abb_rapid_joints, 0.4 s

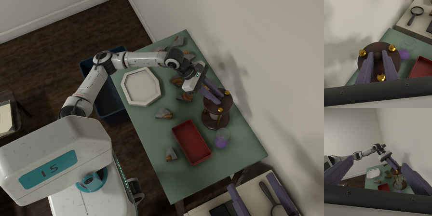R joints 59 47 -12 81 -47 89 -23, 481 -213 448, 4 100 -7, 92 -7 -38, 128. L joints 64 52 -53 97 -96 62 -12, 604 177 190, 48 -54 -69, -75 -66 0, 22. Torso joints 359. Base. Camera 235 -337 1370, 11 43 -89, 91 -40 -8
T_ROB_R: MoveAbsJ [58.8,46.9,-12.1,81.2,-46.5,89.3,-23.3], vmax, fine, tool0;
T_ROB_R: g_MoveTo 128.0;
T_ROB_L: MoveAbsJ [64.1,51.8,-52.8,96.6,-95.7,62.2,-11.8], vmax, fine, tool0;
T_ROB_L: g_MoveTo 22.5;
Set_torso [358.9];
Set_base [0.0,0.0,0.0];

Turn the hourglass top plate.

T_ROB_R: MoveAbsJ [58.7,46.9,-12.1,81.3,-46.4,89.3,-23.3], vmax, fine, tool0;
T_ROB_L: MoveAbsJ [64.8,53.7,-54.3,106.9,-110.3,62.8,13.3], vmax, fine, tool0;
T_ROB_L: g_MoveTo 0.0;
Set_base [0.2,0.0,0.0];
